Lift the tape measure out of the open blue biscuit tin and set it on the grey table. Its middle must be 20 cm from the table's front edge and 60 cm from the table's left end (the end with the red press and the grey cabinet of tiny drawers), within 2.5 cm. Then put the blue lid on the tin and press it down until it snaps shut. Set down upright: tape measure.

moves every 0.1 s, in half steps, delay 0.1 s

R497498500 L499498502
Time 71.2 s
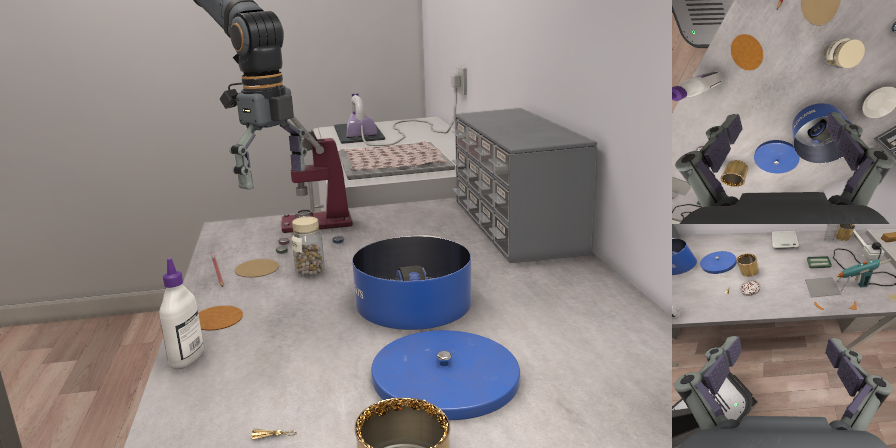C519 R371560346583556499498501400106e262498390 L472567503500600500566500575106e428473560

L502496501500504500500
L506494499500512500500
L514492498502524501500
L524488495503538502500
L536484495503552502500
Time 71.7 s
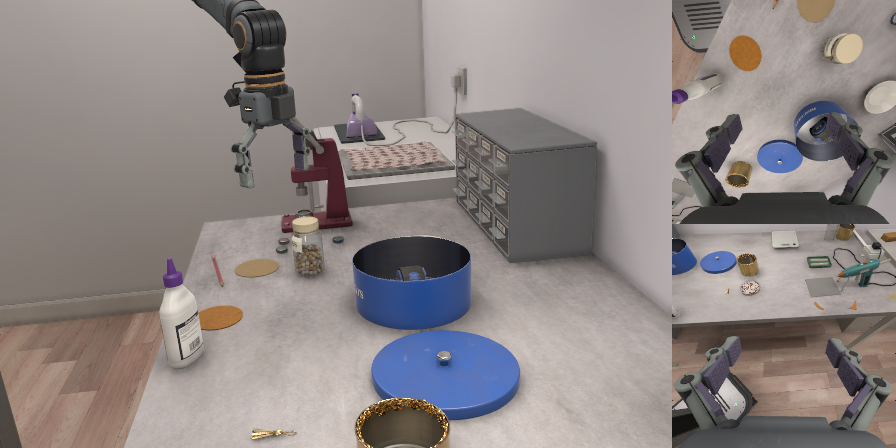C519 R371560346583556499498502400106e262498390 L473567503499600500571500570106e427474560

L545480494505566504500
L552478491506574502500
L553478490506580502500
L556478489507582500500
L554478491507582500500
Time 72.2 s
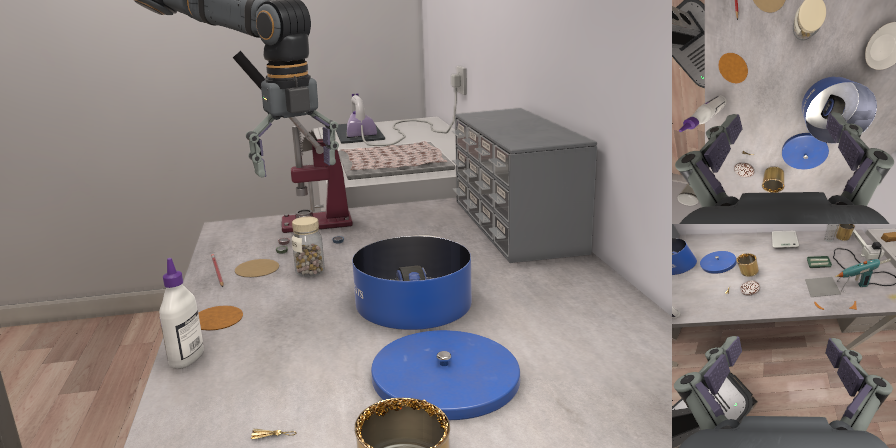C519 R371560346583556499498501400106e262498390 L482563501498600504595500533106e425487554

L556476489508582499500
L556476489508582499500
L556476489508582496500
L557476490508582496500
L557476490508582496500
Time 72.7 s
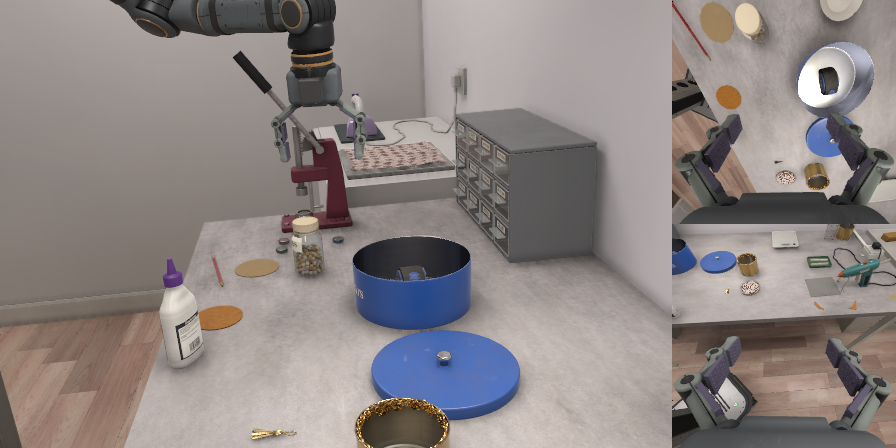C519 R371560346583556499498501400106e262498390 L493559499502600509598500479106e427496544

L557476490508582496500
L557476490506582495500
L557476490505582494500
L557476490505582494500
L557476490505582494500
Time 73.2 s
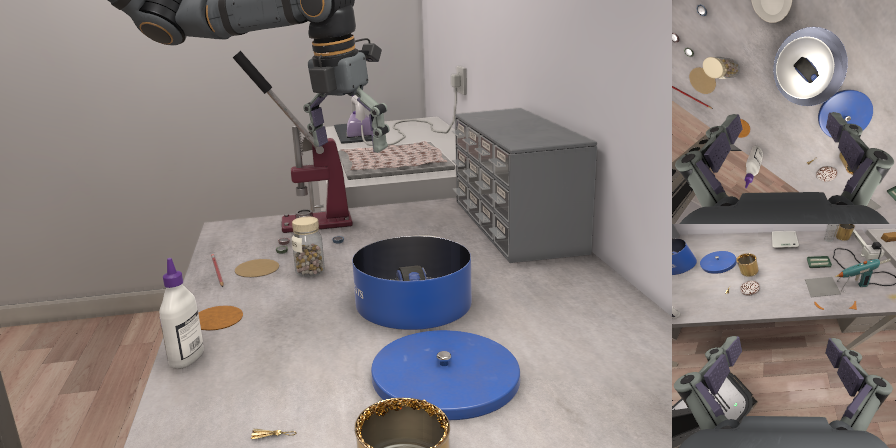C519 R371560346583556499498502400106e262498390 L505555497509599510573500432106e431499536

L557476488503582492500
L557476488503582492500
L553478490502576491500
L547480490502568491500
L538482493500556493500
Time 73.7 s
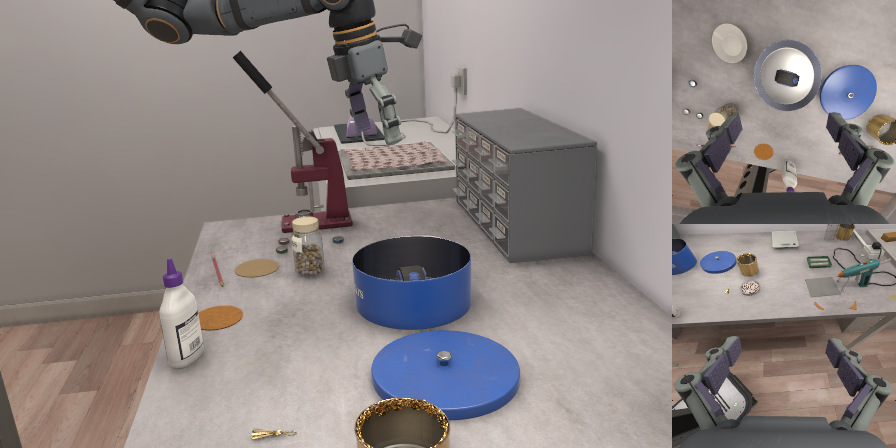C519 R371560346583556499498501400106e262498390 L516551495517598505528500404106e434498531

L528486496501542496500
L517490498501526496500
hold
L501496498500506497500
hold
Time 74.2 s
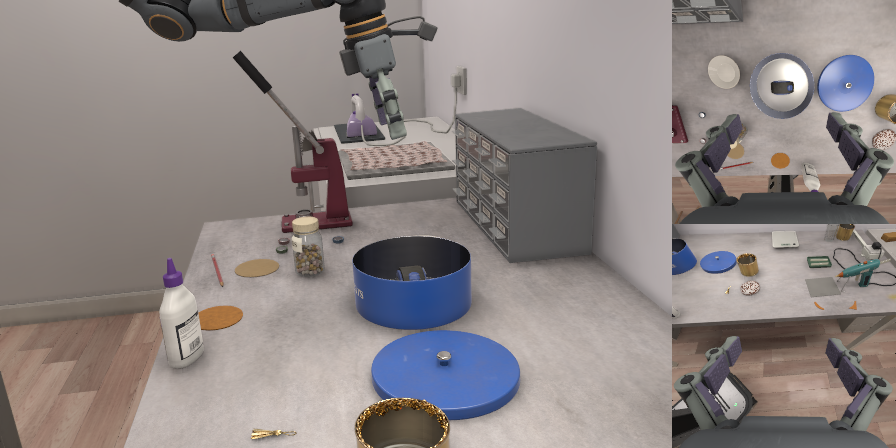C519 R371560346583556499498501400106e262498390 L521550494521598501505500400106e436497530

hold
L498498503500500500500
hold
R499502502 L498502503
R499512502e502516501 L497510500e501514496
R499526502e502530501 L497524500e501528496
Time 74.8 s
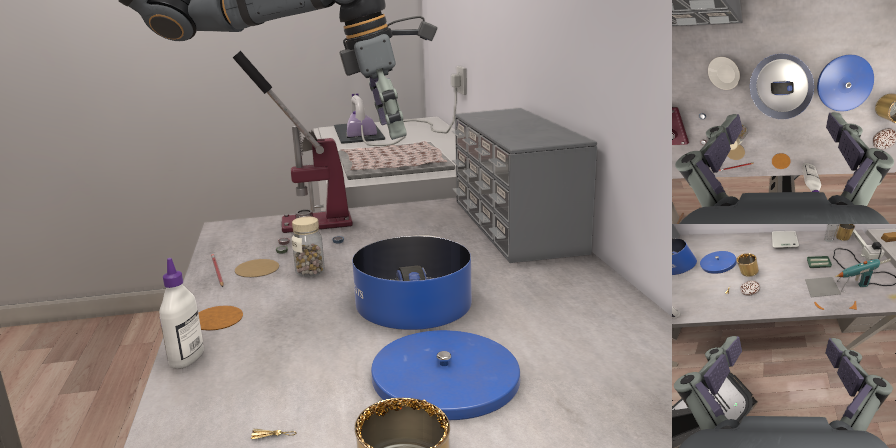C519 R371560346583556499498501400106e262498390 L521550494521598501504500400106e436497530

R497542500e502546501 L497542500e501546496
R497556500e505560504 L497556500e499556494
R497564500e507568508 L499564502e499562494
R499568502e507572508 L499566502e499562494
R499564502e504568505 L497564500e499562494
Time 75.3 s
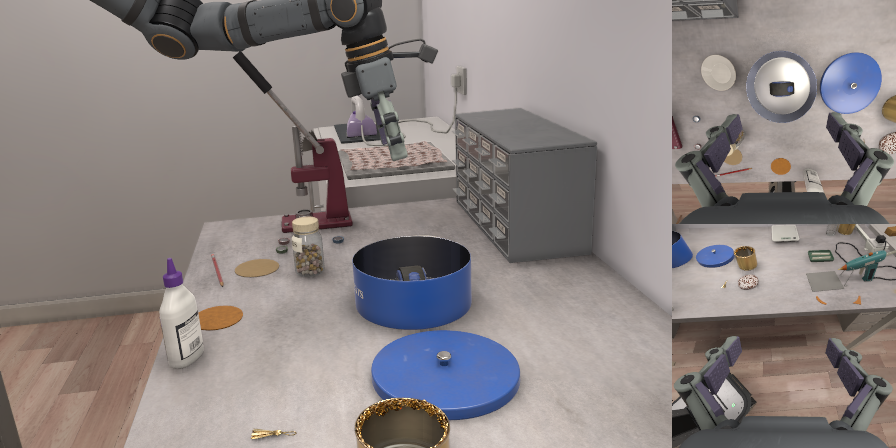C519 R371568346583556499498501400106e262506391 L521558494521598501504500400106e436505530

R497560500e503564502 L497560500e501562496
R497554500e501558498 L497554500e501560496
R497554500e501558498 L497554500e501558496
R497556500e502558501 L497554500e501558496
R497556500e502560501 L497556500e500558497
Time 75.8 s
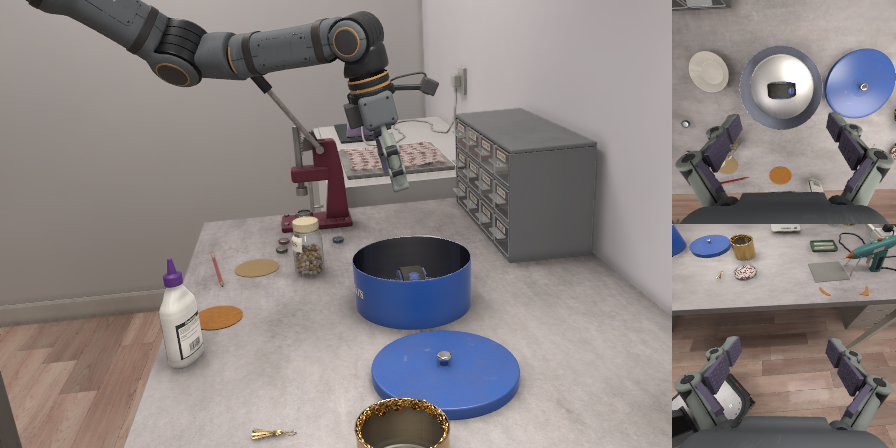C519 R371581346583556499498501400106e263518392 L521571494521598501504500400106e436516529

R497556500e502560501 L499554502e500558497
R499554502e501556498 L499552502e501558498
R499554502e501558498 L499554502e501558498
R497556500e500560500 L497556500e501560498
R497554500e500558497 L497554500e501560498
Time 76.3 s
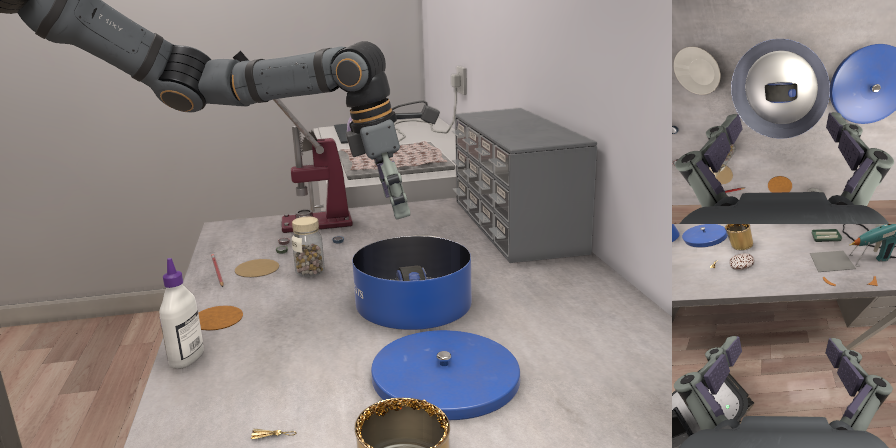C519 R371592347583556499498501400106e263529392 L521581494521598501504500400106e436527529

R497548500e496550492 L497548500e503558500
R497534500e494538491 L497534500e503546500
hold
hold
hold
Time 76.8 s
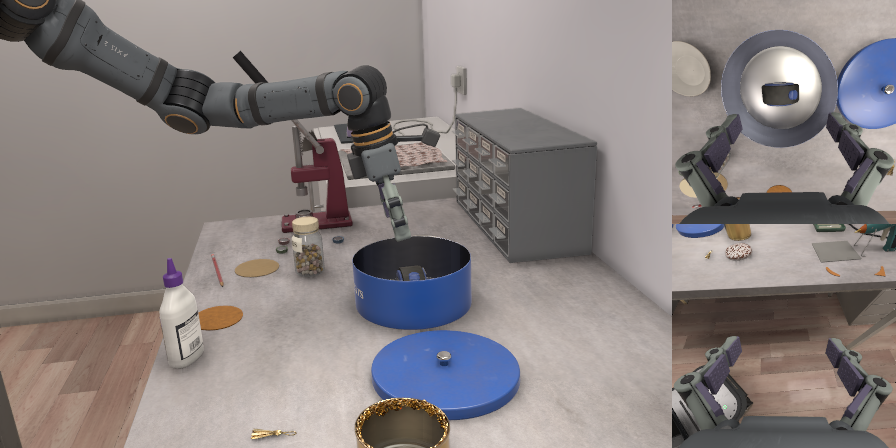C519 R371600346583556499498502400106e262537390 L521589494521598501504500400106e436537530

hold
R499500502 L499512504500498493500
L500528507501498488500
L502556511502496481500
L506578512500496480500
L513596510500496483500
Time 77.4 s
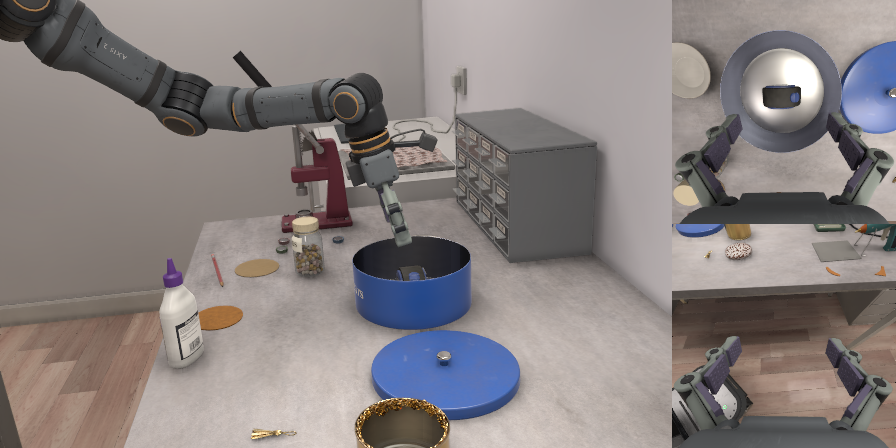C519 R371600346583556499498502400106e262538390 L521593495525597502505500400106e434538531

L517602508
L518596503
L516582502
L513564500
L509546502
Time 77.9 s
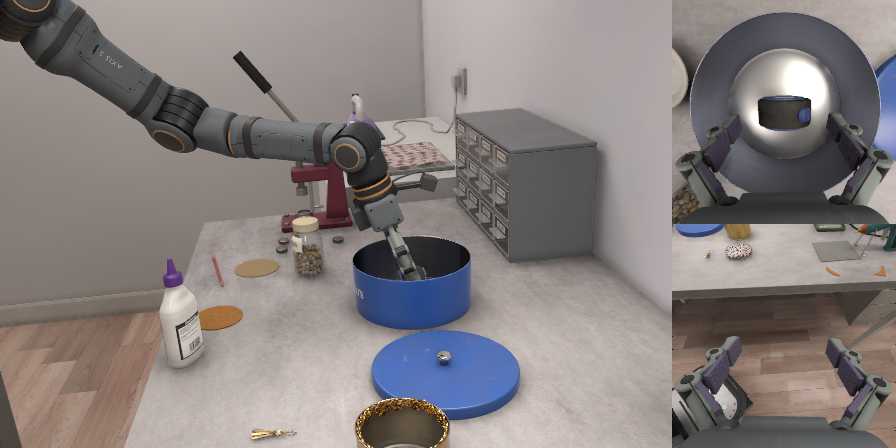C519 R371600346583556499498501400106e262538390 L524611496532595502507500400106e431544525

L504528501
hold
hold
hold
hold
